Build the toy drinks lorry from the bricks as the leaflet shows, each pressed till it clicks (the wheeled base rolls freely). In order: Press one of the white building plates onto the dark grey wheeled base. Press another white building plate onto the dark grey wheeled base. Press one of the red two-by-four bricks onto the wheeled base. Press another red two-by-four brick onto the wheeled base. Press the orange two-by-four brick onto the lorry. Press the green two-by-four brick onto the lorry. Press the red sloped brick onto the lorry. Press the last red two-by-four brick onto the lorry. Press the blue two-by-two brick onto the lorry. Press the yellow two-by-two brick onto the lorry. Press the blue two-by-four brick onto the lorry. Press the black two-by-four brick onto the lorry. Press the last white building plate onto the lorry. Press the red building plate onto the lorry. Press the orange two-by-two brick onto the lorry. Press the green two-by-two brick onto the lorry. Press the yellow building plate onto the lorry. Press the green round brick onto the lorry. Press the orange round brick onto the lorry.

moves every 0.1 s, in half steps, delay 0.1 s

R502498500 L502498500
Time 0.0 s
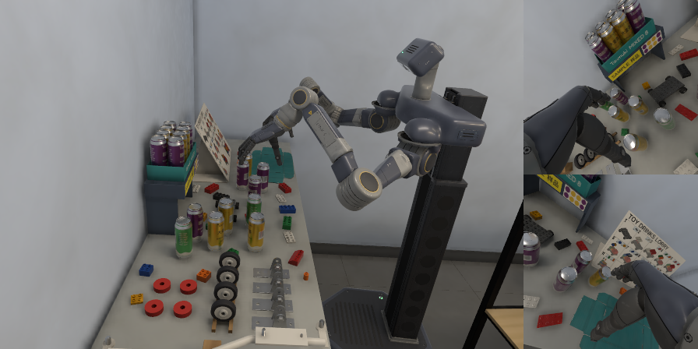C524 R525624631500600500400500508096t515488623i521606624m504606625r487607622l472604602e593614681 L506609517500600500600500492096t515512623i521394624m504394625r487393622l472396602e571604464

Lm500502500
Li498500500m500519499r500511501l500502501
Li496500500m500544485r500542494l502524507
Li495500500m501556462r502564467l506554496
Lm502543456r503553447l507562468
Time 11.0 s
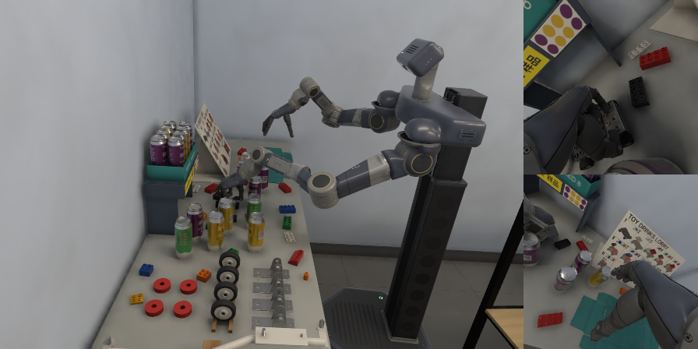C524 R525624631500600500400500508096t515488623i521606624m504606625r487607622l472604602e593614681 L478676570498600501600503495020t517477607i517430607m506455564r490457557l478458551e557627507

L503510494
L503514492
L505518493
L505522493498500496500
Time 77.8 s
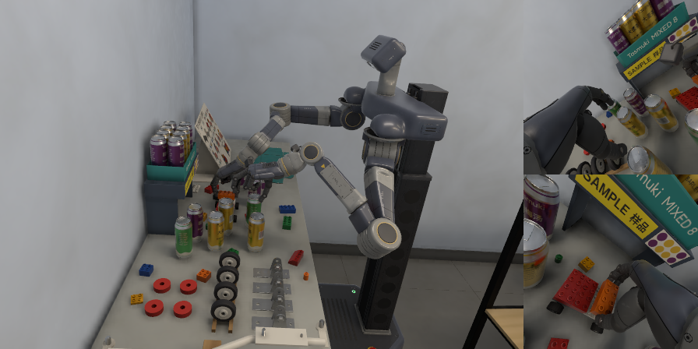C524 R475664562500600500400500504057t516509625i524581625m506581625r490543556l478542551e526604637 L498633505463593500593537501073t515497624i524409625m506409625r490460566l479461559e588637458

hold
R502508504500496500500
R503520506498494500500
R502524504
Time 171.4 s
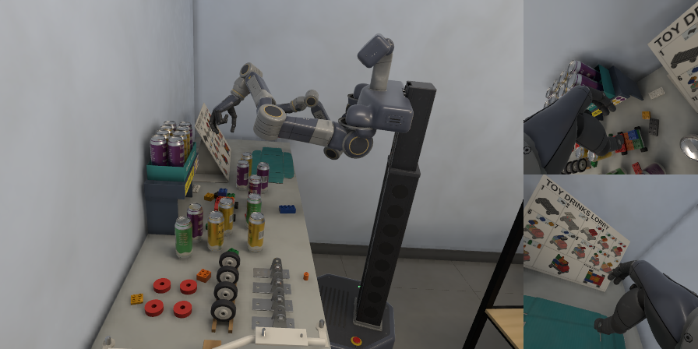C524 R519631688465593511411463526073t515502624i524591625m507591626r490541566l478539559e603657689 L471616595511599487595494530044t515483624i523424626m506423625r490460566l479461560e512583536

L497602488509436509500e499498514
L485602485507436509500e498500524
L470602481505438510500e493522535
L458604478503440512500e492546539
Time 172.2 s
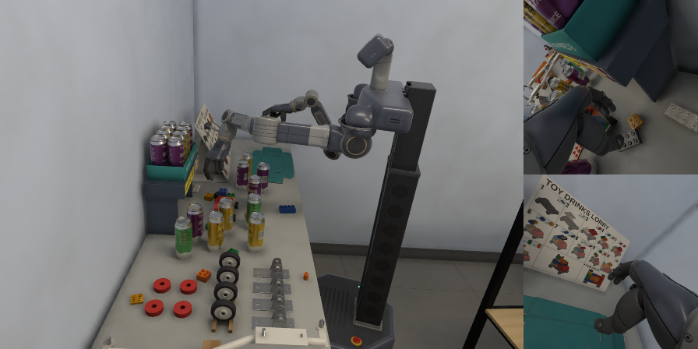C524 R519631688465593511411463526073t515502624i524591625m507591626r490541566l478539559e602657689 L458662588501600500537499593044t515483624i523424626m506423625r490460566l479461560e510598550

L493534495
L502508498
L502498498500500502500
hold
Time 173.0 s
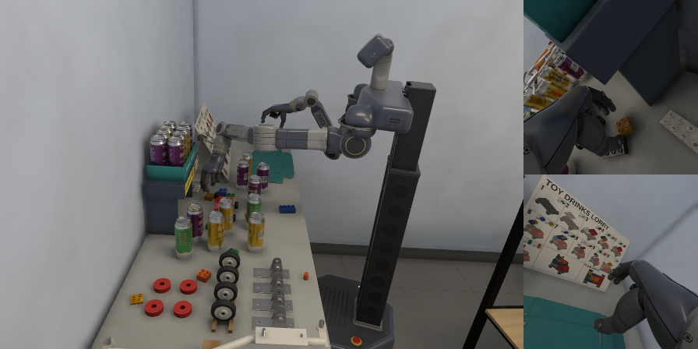C524 R519631688465593511411463526073t515502624i524591625m507591626r490541566l478539559e603657689 L456673587500600500534500594044t515483624i523424626m506423625r490460566l479461560e511604552

L502536496e501516514
L502524498
L502512500
hold
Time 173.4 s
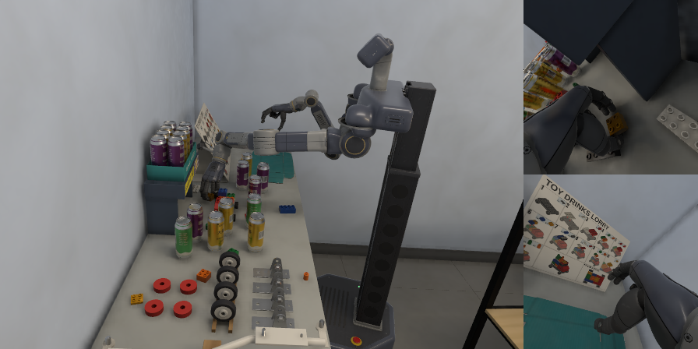C524 R519631688465593511411463526073t515502624i524591625m507591626r490541566l478539559e603657689 L456680587500600500534500594044t515483624i523424626m506423625r490460566l479461560e511607553

hold
hold
Lt500495500i500506500m500505500
hold
Li500506500
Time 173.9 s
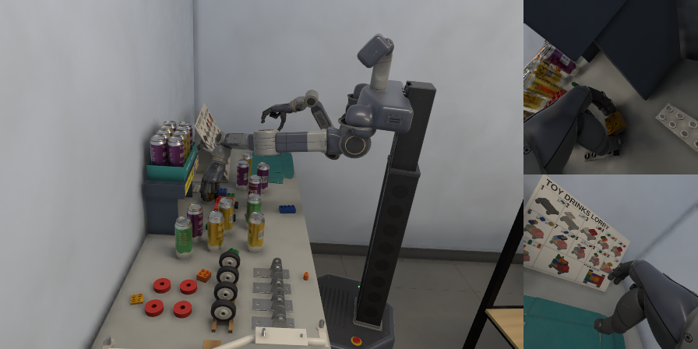C524 R519631688465593511411463526073t515502624i524591625m507591626r490541566l478539559e603657689 L456680587500600500534500594037t515480624i524428626m506427625r490460566l479461560e511607553

Lt500496500i500506500m500505500
Lt500497500i500506500m500505500
Lt500497500i500506500
Lt500501500i500501499m500505500
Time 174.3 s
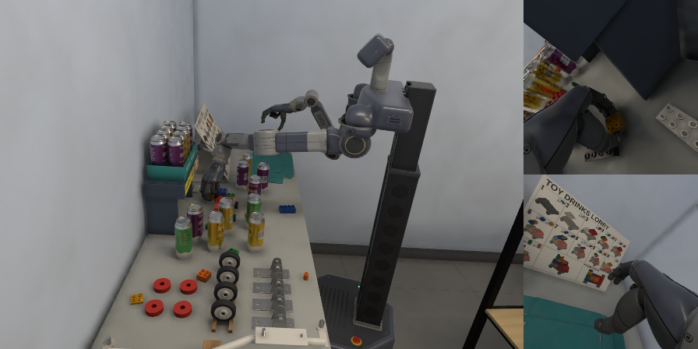C524 R519631688465593511411463526073t515502624i524591625m507591626r490541566l478539559e603657689 L456680587500600500534500594030t515477624i524434626m506432625r490460566l479461560e511607553

Lm500505500
Lt500499500i500502499m500499500
Lt501483497i499509499m500504498r500500498l500500499
Lt503469491i498516496m499511495r500500497l500500497
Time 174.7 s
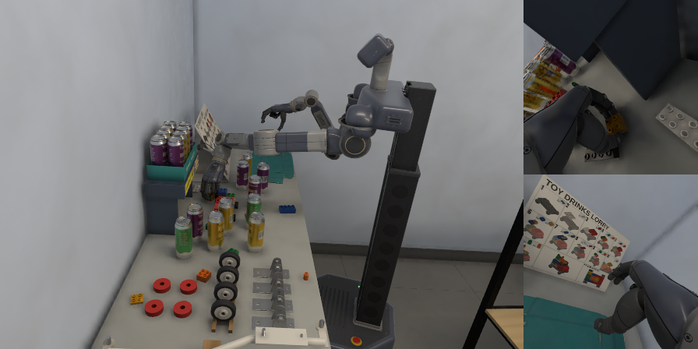C524 R519631688465593511411463526073t515502624i524591625m507591626r490541566l478539559e603657689 L456680587500600500534500594029t515478624i524435625m506433625r490460566l479461560e511607553

Lt504461485i497520493m499517492l501500497
L502500498i497520492r500500497
Li497522492m499518492r500500497l501499497
Lt505463485
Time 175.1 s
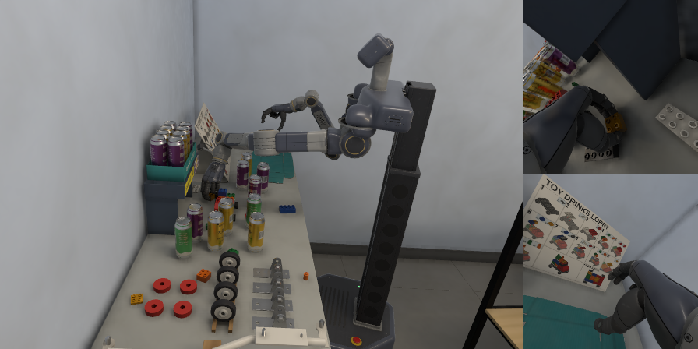C524 R519631688465593511411463526073t515502624i524591625m507591626r490541566l478539559e603657689 L456680587500600500534500594026t514475624i523435625m506434625r490460562l479461556e511607553

Lr500500497
Lm500517493r500500497l500500498
hold
L502496498t505462484r500499497l500500498
L502476498500498500500
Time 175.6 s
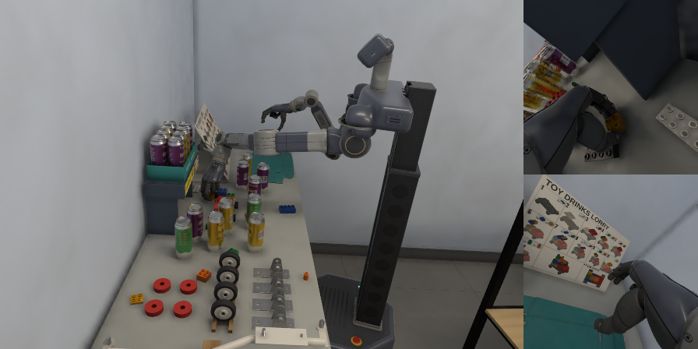C524 R519631688465593511411463526073t515502624i524591625m507591626r490541566l478539559e603657689 L456680587500600500534500594025t515475624i524436626m506434625r490460559l479460553e511607553

L506450495500496500500
L517428488500492500500r499499499l500499499
L530418479500488500500e495458466
L539418470500486500500e496454458
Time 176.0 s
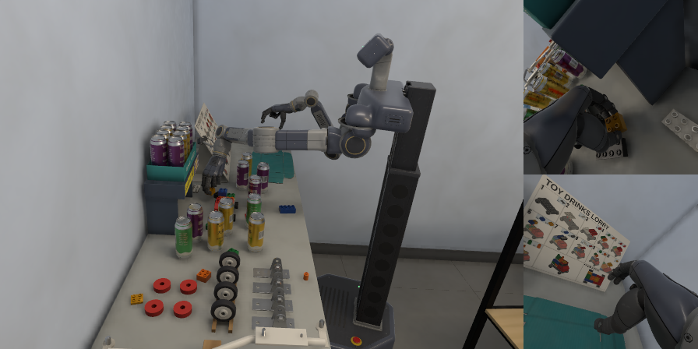C524 R519631688465593510411463526073t515502624i524591625m507591626r490541566l478539559e603657689 L458668585499600500529500596025t515475624i524435626m506434625r490459557l479459552e510599547

L545424466500486498500r500499499l500499499e500458456
L539440470500486498500e503460466
L530460477500486500500e504462480
L517480488e503476492
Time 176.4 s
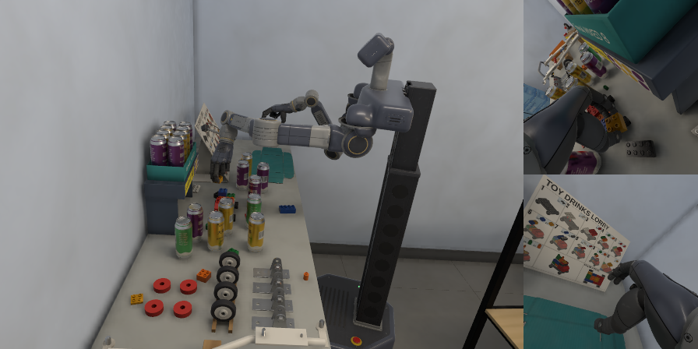C524 R519631688465593511411463526073t515502624i524591625m507591626r490541566l478539559e603657689 L466654579499600500519500598025t515475624i524435626m506434625r490458556l478458551e510590539

hold
hold
hold
hold
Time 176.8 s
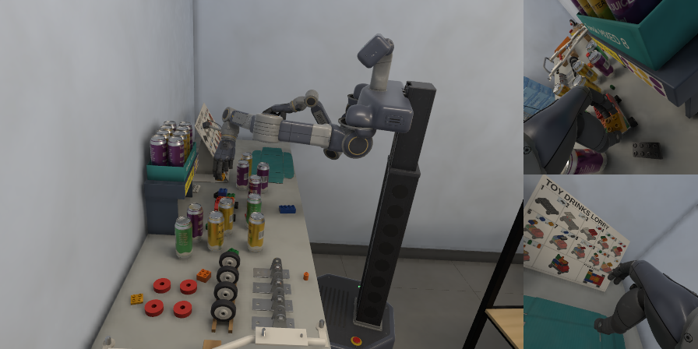C524 R519631688465593511411463526073t515502624i524591625m507591626r490541566l478539559e603657689 L468652578499600500517500599025t515475624i524435626m506434625r490458556l478458551e511589539

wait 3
Li496523491r500499500
hold
L502500500500498500500
hold
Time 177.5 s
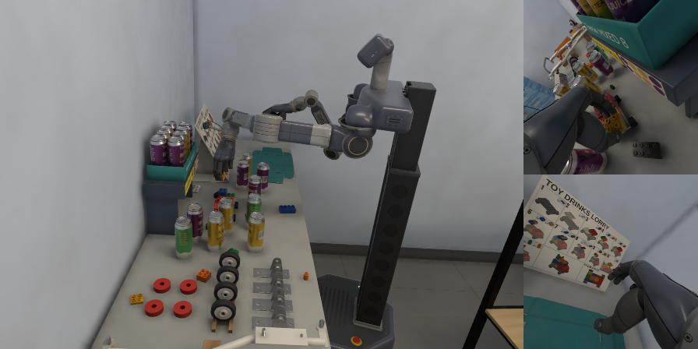C524 R519631688465593511411463526073t515502624i524591625m507591626r490541566l478539559e603657689 L468653578500600500517500599025t515475624i522435626m506434625r490457556l478458551e510589539

R502496500 L504496500
R502486500e500488500 L504486498e500488500
R502474498e500474498 L502474498e500474502
R502462498e500464498 L502462498e500464502
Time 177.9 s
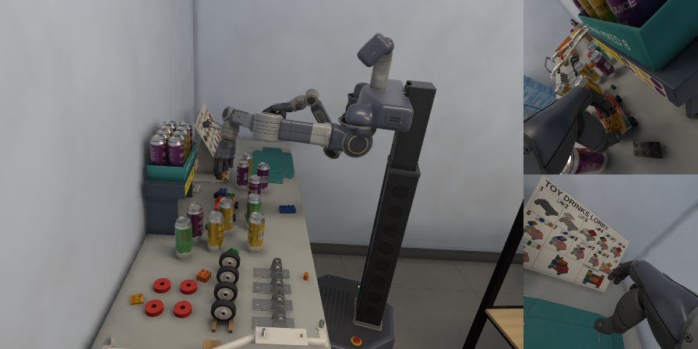C524 R519628689465593511411463526073t515502624i524591625m507591626r490541566l478539559e602654689 L468650578500600500516500599025t515475624i522435626m506434625r490457556l478458551e511586539

R502454498e496456502 L502454498e500460502
R502448498e493450509 L502448498e500456502
R502450498e493452507 L502450500e500456502
R502454500e496456502 L502456500e500460502
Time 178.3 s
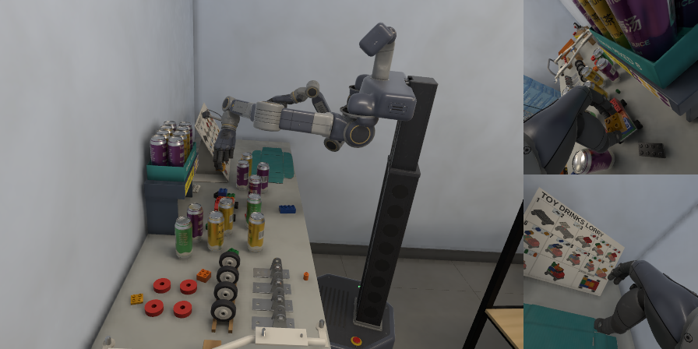C524 R519618688465593511411463526073t515502624i524591625m507591626r490541566l478539559e601644690 L468639578500600500516500599025t515475624i522435626m506434625r490457556l478458551e511576539

R502458500e500460500 L502458498e500462502
R502460498e500460500 L502458498e500462502
R502462498e502462498 L502462498e500462502
R502460498e502462498 L502462500e500462502
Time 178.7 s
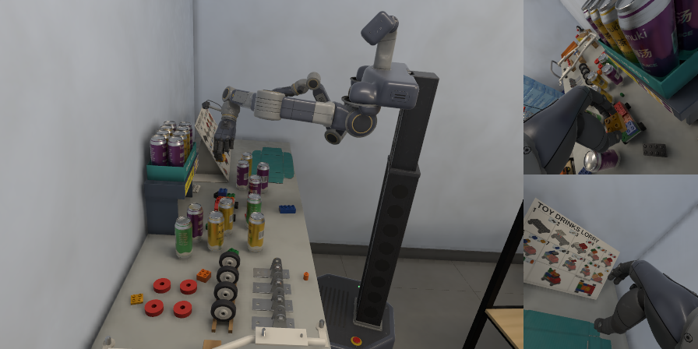C524 R519609688465593511411463526073t515502624i524591625m507591626r490541566l478539559e602635690 L468630578500600500516500599025t515475624i522435626m506434625r490457556l478458551e511568539

R502458498e498458500 L504458500e500460502
R502458498e498460500 L502458498e500460502
R502458500e500460500 L502460498e500462502
R502458500e500460498 L502460498e500462502
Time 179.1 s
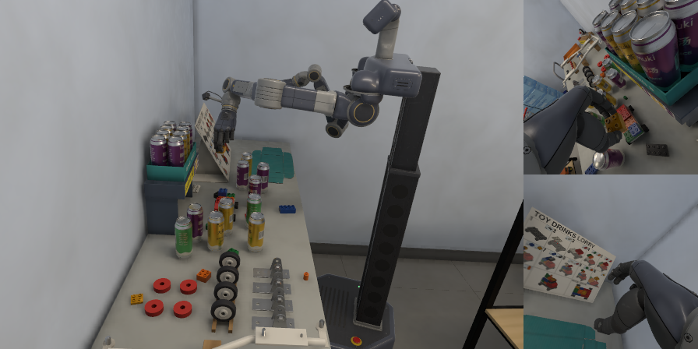C524 R519600688465593511411463526073t515502624i524591625m507591626r490541566l478539559e602626690 L468621578500600500516500599025t515475624i522435626m506434625r490457556l478458551e511559539

R502458498e500460498 L502458500e500460502
R504462498e504462496 L502462498e500460502
R504472498e507470491 L504472498e498468502
R502486498e505484493 L504486498e500484502
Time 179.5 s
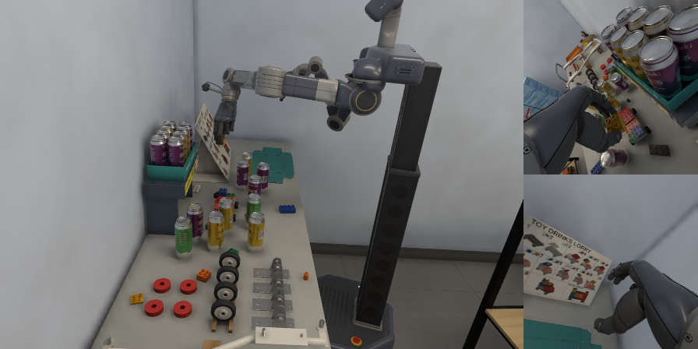C524 R519592688465593511411463526073t515502624i524591625m507591626r490541566l478539559e603618689 L468613578500600500516500599025t515475624i522435626m506434625r490457556l478458551e510550539

hold
hold
hold
L502496500
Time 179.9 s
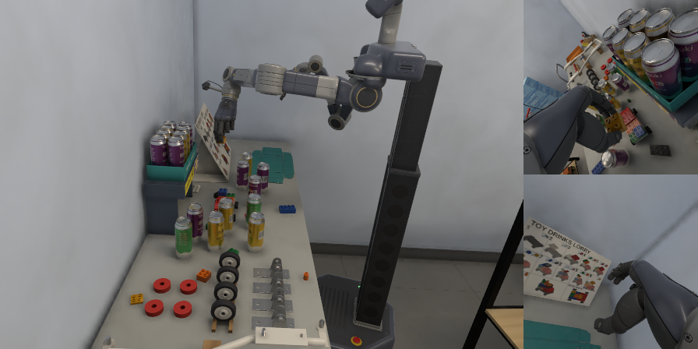C524 R519592688465593511411463526073t515502624i524591625m507591626r490541566l478539559e603618688 L468613578500600500516500599025t515475624i522435626m506434625r490457556l478458551e510550539

Lt504463485m500516494
L508512495500498500500e500500502
L515536491500492500500e500502502
L525560484500488500500e499518494
L530580479502490500500e499536486
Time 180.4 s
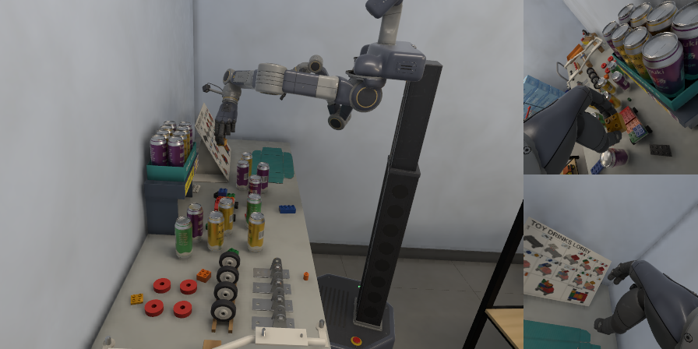C524 R519592688465593511411463526073t515502624i524591625m507591626r490541566l478539559e603618689 L470619577500600500512500599025t514475624i522435626m507434625r490457556l478458551e510551539

L532592477500490500500e499548486
L532594479500490500500e501556490
L528594481500492500500e502554498
L527594483500492500500e504554502
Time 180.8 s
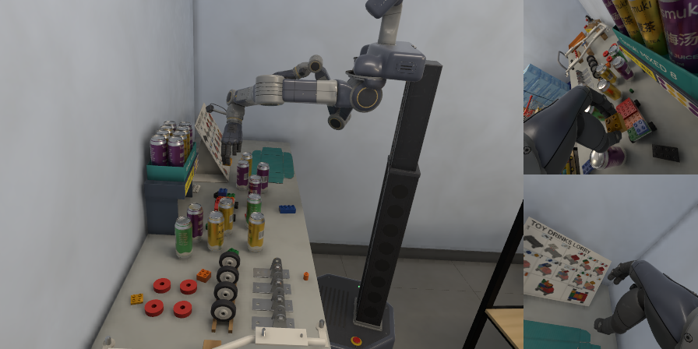C524 R519592688465593511411463526073t515502624i524591625m507591626r490541566l478539559e603618689 L476639573500600500505500600025t514475624i522435626m507434625r490457556l478458551e511562536

L519584488500492500500e505552510
L511568493500494500500e505542512
L506540497
L504514500
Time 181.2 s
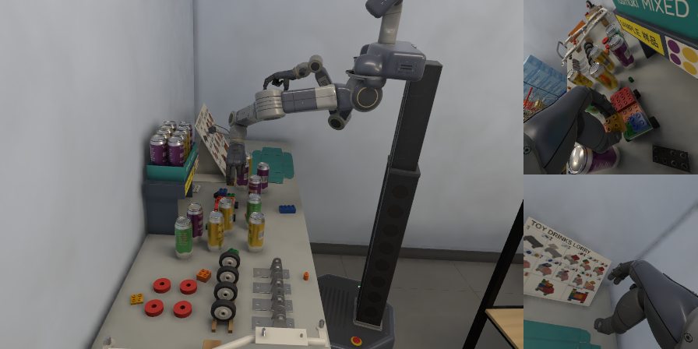C524 R519592688465593511411463526073t515502624i524591625m507591626r490541566l478539559e603618689 L479656571500600500500500600025t514475624i522435626m507434625r490457556l478458551e511571538

hold
L502498498
hold
hold
hold
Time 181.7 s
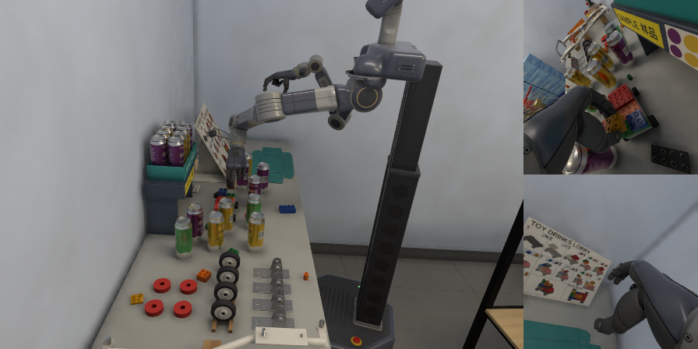C524 R519592688465593511411463526073t515502624i524591625m507591626r490541566l478539559e603618689 L479657571500600500500500600025t514475624i522435626m507434625r490457556l478458551e512571538

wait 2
L502508498500496500500
L504522498
L504530498
L500530498500498502500
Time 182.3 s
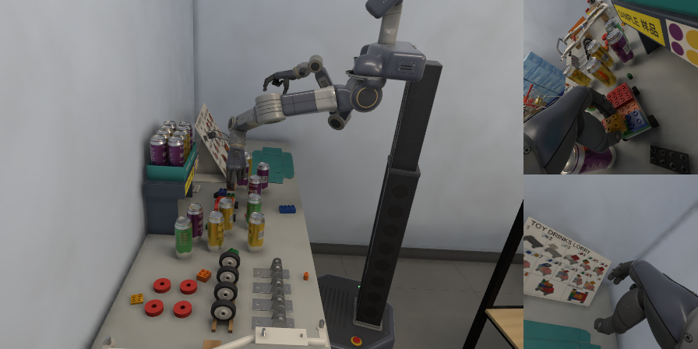C524 R519592688465593511411463526073t515502624i524591625m507591626r490541566l478539559e603618689 L480660571500600500498500600025t514475624i522435626m507434625r490457556l478458551e512574539

L500520500
hold
hold
hold
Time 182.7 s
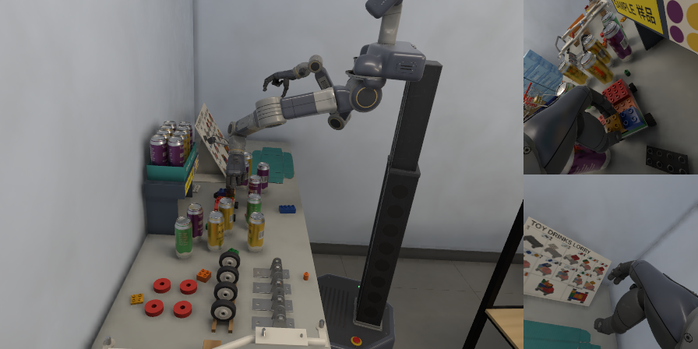C524 R519592688465593511411463526073t515502624i524591625m507591626r490541566l478539559e603618689 L479664571499600500497500600025t514475624i522435626m507434625r490457556l478458551e512576540

L502500498
L502502498500502500500t506463485m499517493
L502502500
L502504500
L502504500
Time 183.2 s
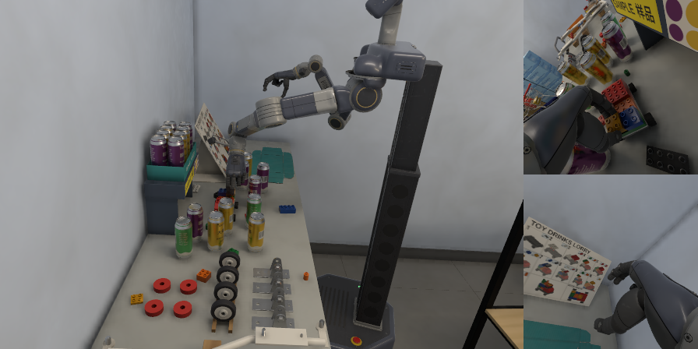C524 R519592688465593511411463526073t515502624i524591625m507591626r490541566l478539559e603618689 L479664571500600500498500600025t515475624i522435626m507434625r490457556l478458551e513576540

L502502500
L502502498
hold
hold
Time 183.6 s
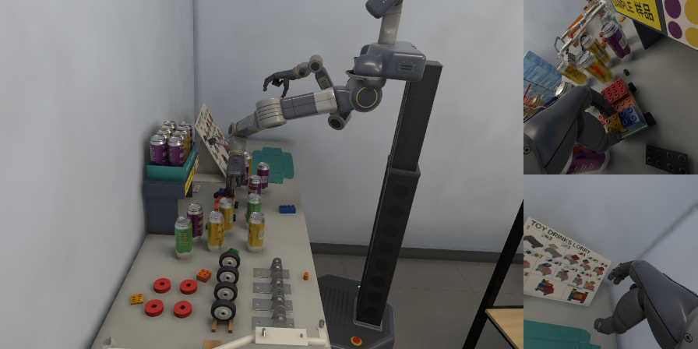C524 R519592688465593511411463526073t515502624i524591625m507591626r490541566l478539559e603618689 L479665571499600500498500600025t515475624i522435626m507434625r490457556l478458551e513577540

hold
hold
hold
L502506500
L502510500502500500500
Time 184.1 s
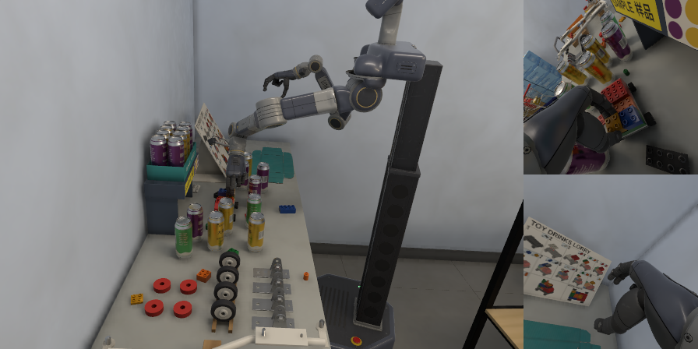C524 R519592688465593511411463526073t515502624i524591625m507591626r490541566l478539559e603618689 L479665571499600500498500600025t515475624i522435626m507434625r490457556l478458551e513577540

L502514498
L502518498
L502518498
L504522500
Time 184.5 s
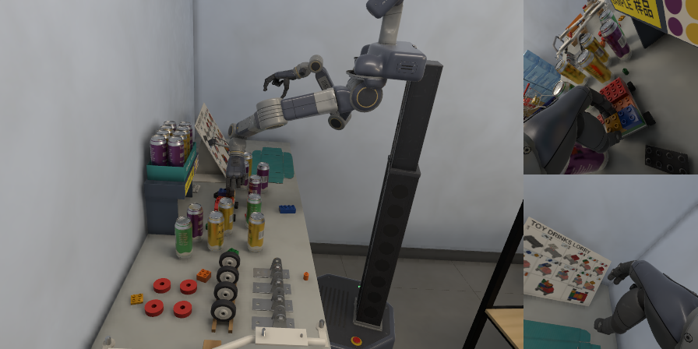C524 R519591688464593511411463526073t515502624i524591625m507591626r490541566l478539559e603618689 L479666571499600500499500600025t514475624i522436626m506435625r490457556l478458551e513578540

L504524500t505462484i498521492m499517492
hold
L500500498
hold
